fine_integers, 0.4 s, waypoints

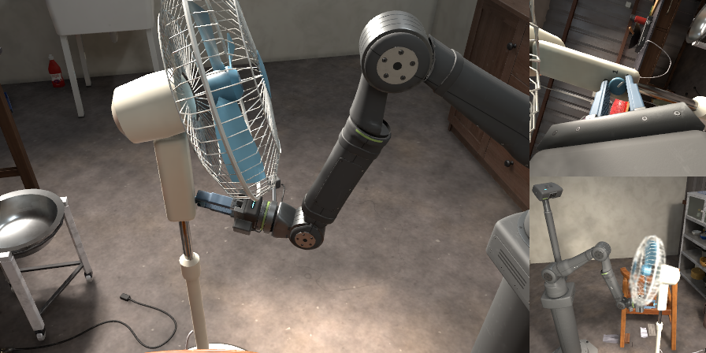R 242 677 865, 36 91 18, 51 -4 -86, 30. Camera -542 677 1518, 78 -13 -61, -17 -99 -1
24157,67694,86503,-14277,-963,-7404,2956

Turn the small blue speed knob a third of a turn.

24115,67686,86533,-14351,-955,-7332,1946
